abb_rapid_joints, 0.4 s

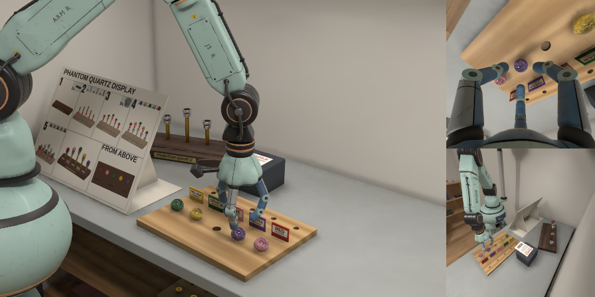R joints 46 38 111 12 26 -77, 297 -340 72, 0 0 -100, 94 34 0, 47, tips 0 -31 147, 28 16 147, -27 15 146. Torso joints 282. Base. Camera -584 -999 683, 72 58 -38, 63 -78 1
MoveAbsJ [46.4,37.6,111.5,12.4,26.1,-77.3], vmax, fine, tool0;
g_MoveTo 47.0;
Set_thumb [0.0,-31.5,146.7];
Set_index [27.8,16.1,146.5];
Set_middle [-26.9,15.4,146.2];
Set_torso [282.4];
Set_base [0.0,0.0,0.0];

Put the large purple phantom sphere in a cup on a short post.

MoveAbsJ [46.1,39.4,111.2,13.1,24.6,-77.7], vmax, fine, tool0;
g_MoveTo 46.9;
Set_thumb [0.0,-31.1,146.2];
Set_index [27.8,16.2,146.5];
Set_middle [-26.3,15.3,145.9];
Set_base [0.1,0.0,0.0];
